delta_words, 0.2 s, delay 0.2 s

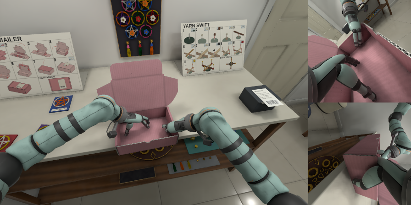R 72 520 358, -10 80 59, -99 1 -17, 6, tips 12 29 104, 18 47 104, 3 48 104. L -73 527 350, 2 100 1, -90 2 -43, 81, tips 13 10 103, 18 -89 104, 3 -92 105. Base. Head 0 35. Camera 1320, 0 72 70, 100 0 0

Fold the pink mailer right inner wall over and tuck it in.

R down 1 tipaway 1 open 1t500499500i500501500m500501500 L left 1 down 8 away 1 tipnear 1 tipleft 1t499500500i500500500m501502501 B500500500
